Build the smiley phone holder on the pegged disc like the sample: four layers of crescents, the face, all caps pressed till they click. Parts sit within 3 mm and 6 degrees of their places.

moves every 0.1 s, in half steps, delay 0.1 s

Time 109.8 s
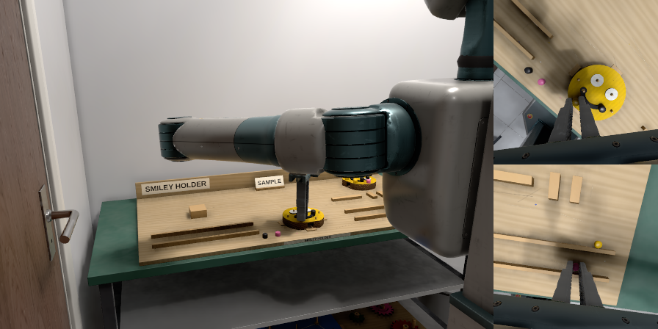C516 R631624548500600500596500527013e714537548 L538618517500600500537500593014e461551483

R497498499 L499504498500500500507
hold
hold
R501494497 L500496496
R499474498 L500482496
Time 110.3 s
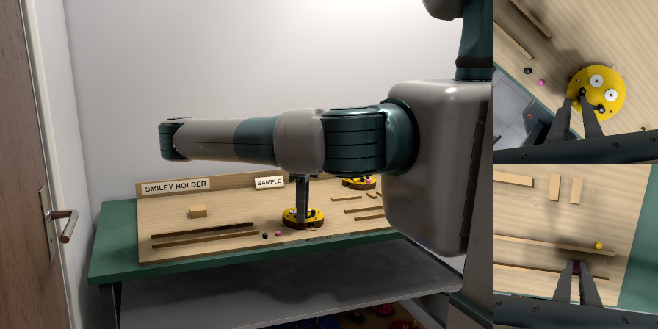C516 R631624549500600500596500527013e714537548 L538618518500600500537500593021e461551483

R493452497500502500500 L498466497
R471434492500510500500 L495464496
R444430485499520498500 L488474491
R402448478499532498500e397464554 L463488478
R367472471499542498500 L430496463500500500505
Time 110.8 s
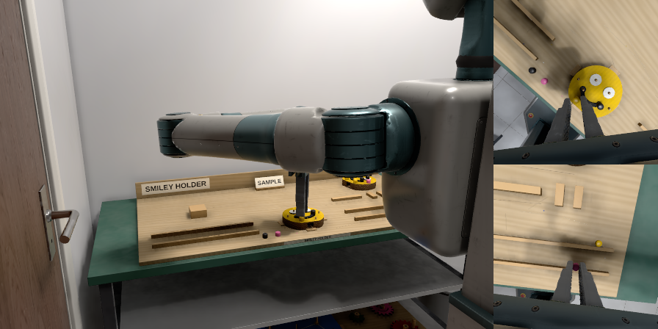C516 R628615548500600500597500523013e711533550 L538614517500600500537500593021e460548483

R344490466500550500500 L395504447e425492389
R333496464500554500500 L376510435
R332498462501556502500 L384528437
R333498461501556502500 L406542445
R333500461501556502500e319502519 L441538465
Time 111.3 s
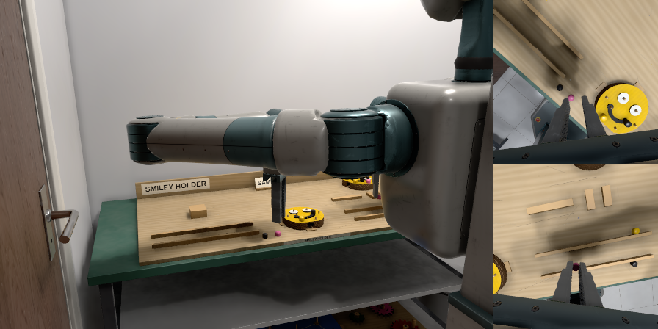C516 R598611542501600500599499489013e678529562 L518615507500600500537500593026e447547461

R335500464501556502500e323498505 L471524483
R338500465501554502500
R351498467501550502500
R380498472501540502500
R415502479502530503500
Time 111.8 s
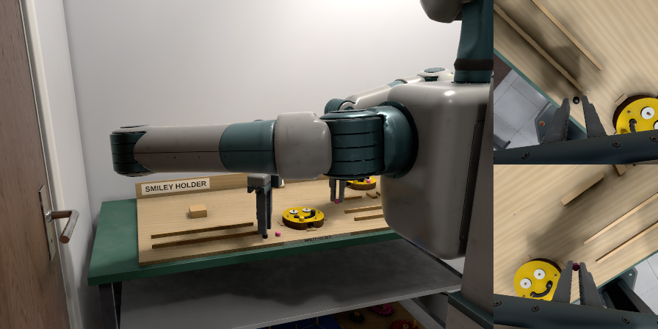C516 R564611534502600500588499452013e641529563 L511620503500600500537500593026e443549452

R453514489
R481522495
R497520499
R502512499
hold
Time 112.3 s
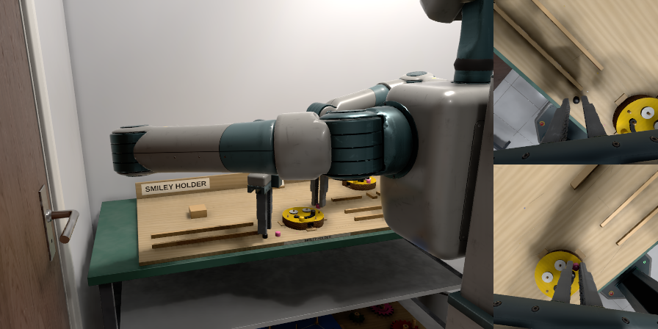C516 R552614532500600500581500441013e630532561 L511620503500600500537500593026e443549452

hold
hold
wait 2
R504498500
R507498500 L504498500
hold
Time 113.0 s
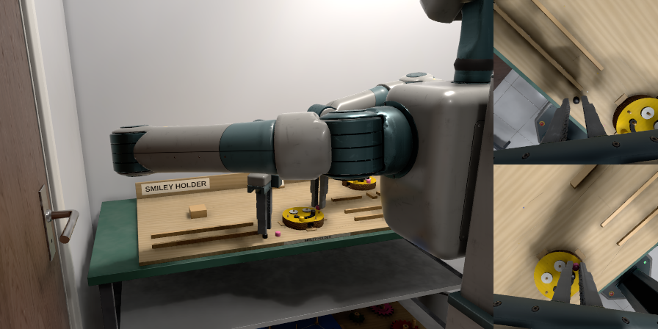C516 R552615532500600500581500441013e630532561 L511620503500600500537500593026e443549452

hold
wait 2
L503500498
R502500496 L503504498
R503500493 L504508500
L503510501
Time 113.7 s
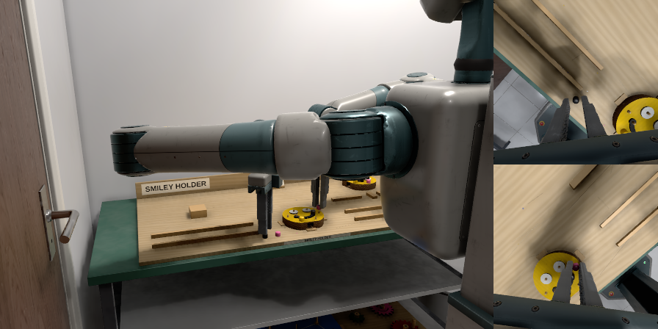C516 R553615532500600500581500441013e631532561 L511620503500600500537500593026e443550452

R501500495 L502512499
R502504496 L502512499
R502508496 L503510498
R503512498
R502510499
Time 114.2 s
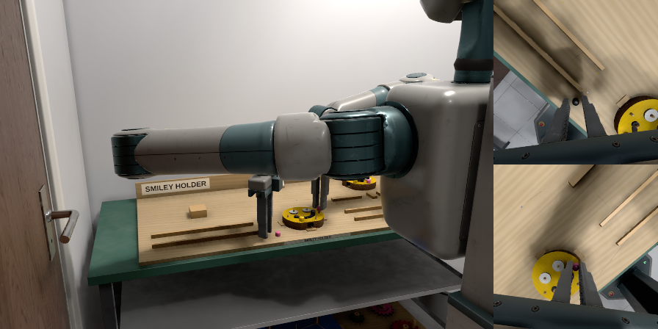C516 R553616531500600500581500441013e631533561 L511623503500600500537500593026e444551452

R502506499
L502498499
hold
hold
R503506498 L502498499500500500474
R503514498
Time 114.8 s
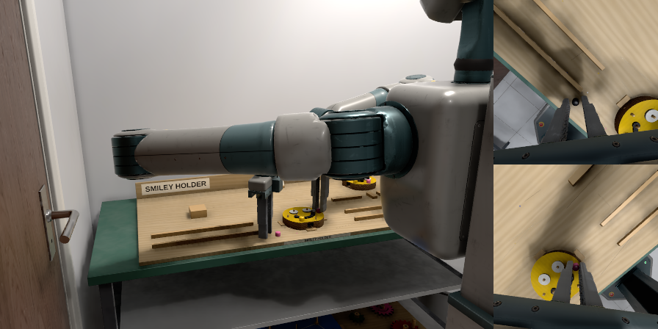C516 R553617531500600500581500441013e630534561 L511623503500600500537500593026e444551452

R503522498
R503528498
hold
hold
hold
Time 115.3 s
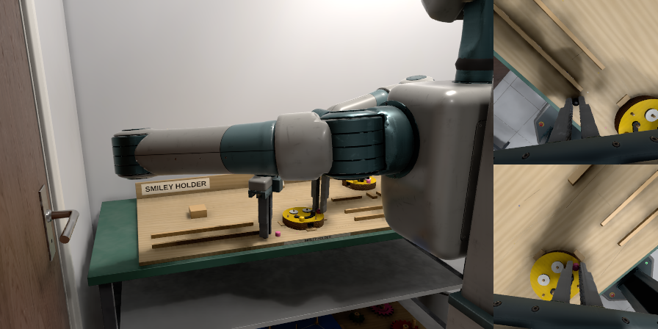C516 R553618531500600501581501441013e630535561 L511623503500600500537500593014e444551452

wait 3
L501498502
hold
hold
R503514498
R503506498497500499510 L500498500
R503504498497500499507e500498500
hold
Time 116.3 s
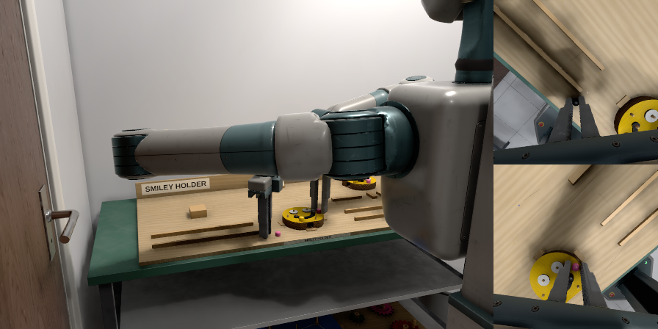C516 R553619531500600500581500441023e630535561 L511623503500600500537500593014e444551452

hold
R503492498
R503478498
R503462501 L502496499
R503460501 L503476501
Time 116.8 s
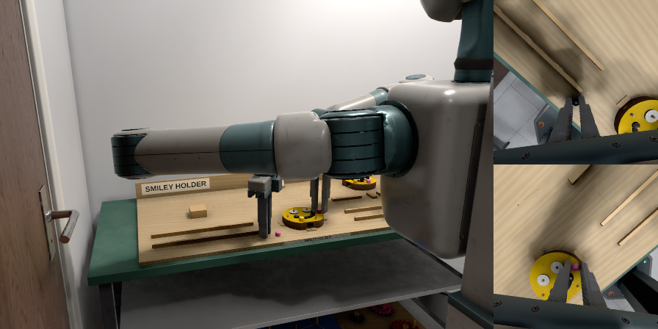C516 R553617531500600500581500441020e630534561 L511623503500600500537500593014e444551452

R507470500 L507452503
R529484501500492500500 L525432518501506502500
R559492504500484500505 L547426535500514500500
R602496510500470500500 L578444563500524500500
R636498516500462500500e626496515 L602468583500530500500e567484630
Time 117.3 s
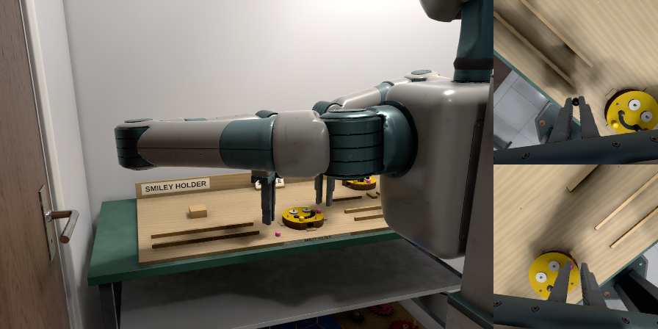C516 R558613531500600500584500445025e634531562 L515613507500600500541500591014e445547457

R659500515500454500500e652492511 L611488589500532500500
R668500515500450500500 L604498582500530500500
R670498514500450500500 L575508557502522499500
R670498514499450498500 L544516534502514499500
R669498516499450498500 L520518514
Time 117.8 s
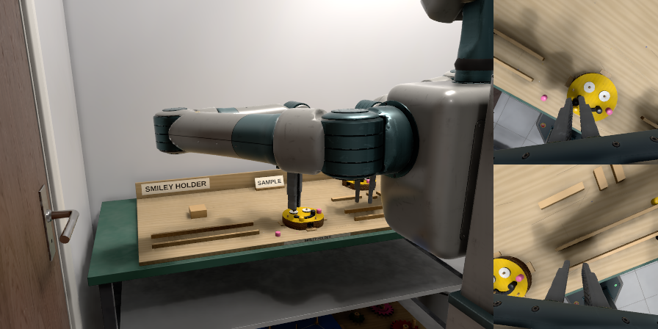C516 R590613535499600500597501475025e665530564 L534611523500600499558500581014e459545481

R669500516499450498500e682504450 L507514503
R669500516499450498500e685504434
R668506515499450498500e681508420
R653524512501454497500e661522418
R631542511502460499500e630530421
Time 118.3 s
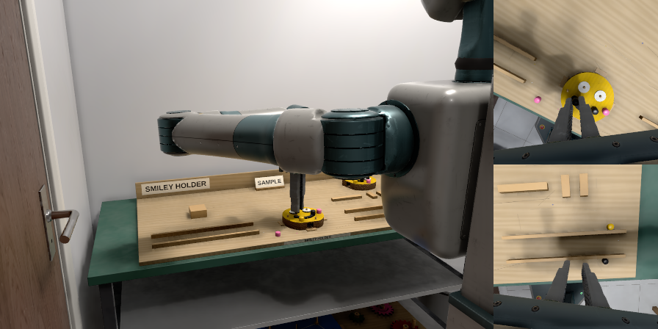C516 R625613539500600499599501510025e704531553 L535614524501600500560500580014e461547484

R593544507501472497500
R556534503499482498500
hold
R507506500
L499498498
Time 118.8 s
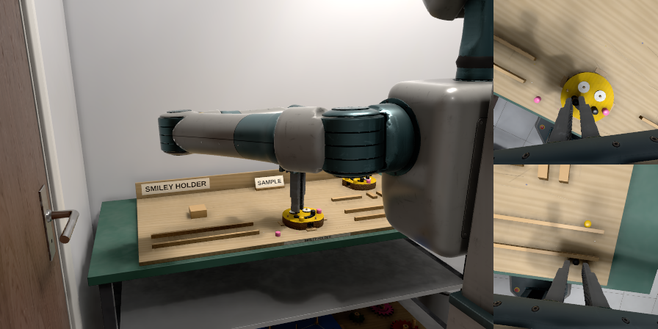C516 R640620541500600499596500527025e723535542 L535614524500600500560500580014e461547484

hold
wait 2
R498498497
R495498496 L498500497
hold
hold
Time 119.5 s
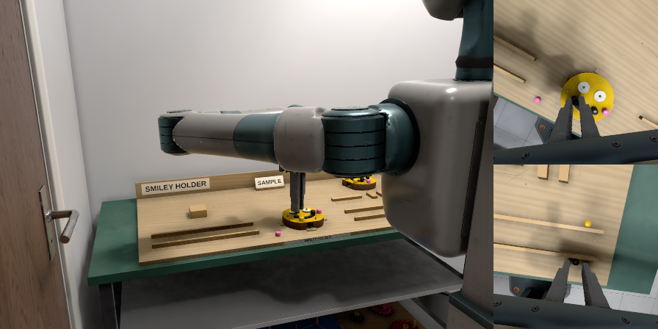C516 R640620541500600499596500527025e723535542 L535614524500600500560500580014e461547484

L500498496
hold
hold
L499498498
R499500498
R499504498503500501500 L496498498
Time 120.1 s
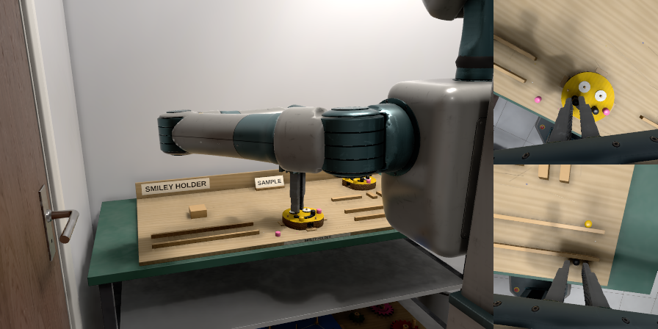C516 R640620541500600499596500527025e723535542 L535614524500600500560500580014e460547483

R499508498 L496502498
R501512497 L496506498
R501512497 L498510497
R501512497 L499512498
R500510500 L501510497
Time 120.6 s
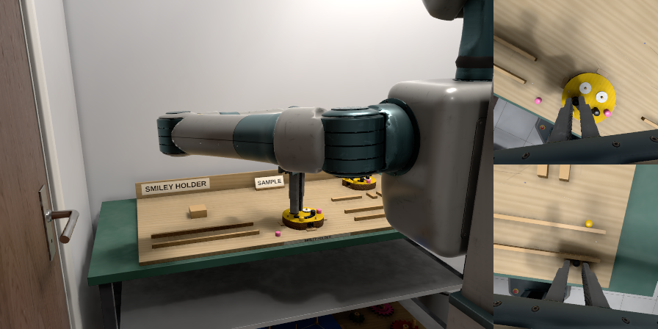C516 R640623541500600500596500527025e723537542 L535615524500600500560500580014e460547483

hold
hold
hold
hold
R498498497500500500474 L499506498
L499514498
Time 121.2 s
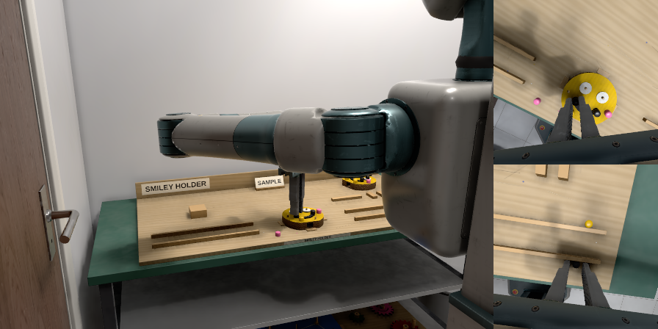C516 R640624541500600500596500527025e723537542 L535616524500600500560500580014e460548483

L499522498
R499498498 L499528498
hold
hold
hold
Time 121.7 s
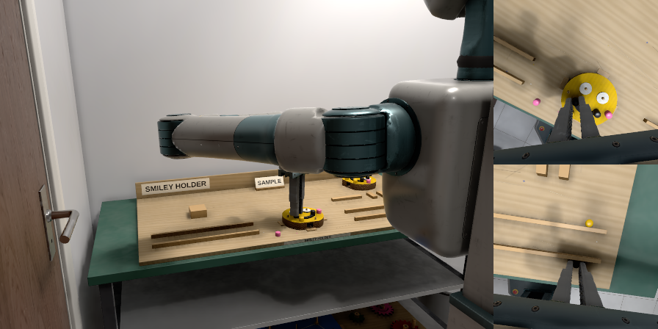C516 R640624541500600500596500527013e722537542 L535617524500600500560500580014e460549483

hold
hold
R498498501
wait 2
R498498501 L500514496
L500506496500500500510
L500504496500500500507
R499494498 L499496498
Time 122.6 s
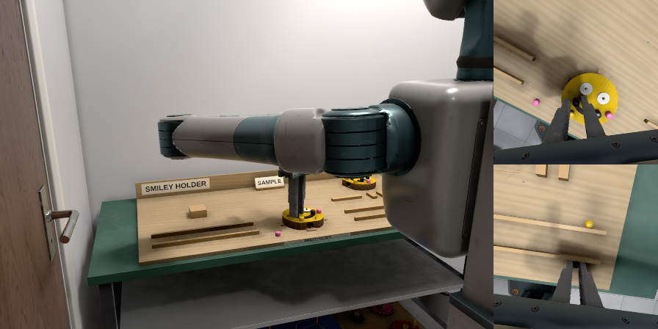C516 R640624541500600500596500527013e722537542 L535618524500600500560500580022e460549483

R501474497 L498470497
R495450496 L493450497
R472430496500496500500 L472436501
R442424493500494500500 L444436504
R400442490499488498500e393458567 L400456509
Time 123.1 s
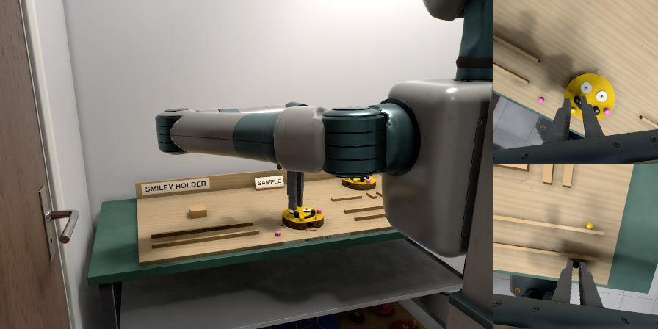C516 R638616541500600500596500528013e722535542 L533611524500600500560500580021e459546482

R366468488499484498500e354468584 L366476514
R342488486500482500500e323478587 L342492514
R332496485500480500500 L333498515
R329498485501480502500 L331498514
R332498485501480502500 L332498513
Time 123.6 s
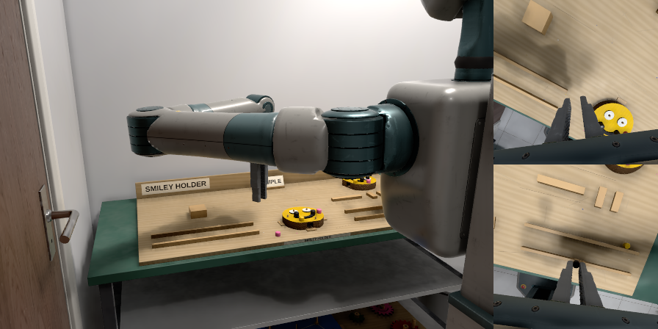C516 R610611539501600500592499539013e694528558 L505607527501600500560500580021e449542465

R332498485499480503500 L335498514e470496427
R332500485499480503500 L342498514e478492445
R330500486499480503500e328502506 L367498513
R332500485501480502500 L400498509
R336498488501480502500 L442496505
